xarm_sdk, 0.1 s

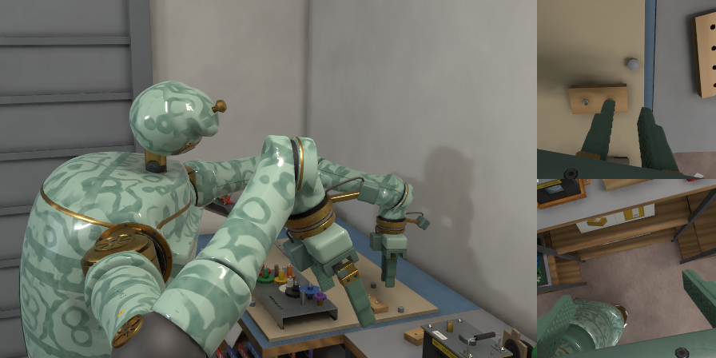R 399 -293 316, 39 14 -91, 34 -94 0, 110. L 579 289 97, -1 0 -100, 9 -100 0, 25. Base. Camera 292 -1085 680, 0 97 -24, 100 0 0
right.set_servo_cartesian([399.1, -292.9, 315.7, 179.8, -24.3, 20.0])
right.set_gripper_position(850)
left.set_servo_cartesian([579.1, 288.7, 96.5, 180.0, 0.3, 5.2])
left.set_gripper_position(192)
base.move(0.0, 0.0, 0.0)

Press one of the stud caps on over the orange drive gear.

right.set_servo_cartesian([399.0, -292.8, 315.7, 179.9, -24.3, 20.0])
left.set_servo_cartesian([608.8, 294.8, 75.1, 180.1, -0.3, 5.2])
base.move(-0.1, 0.3, 0.0)
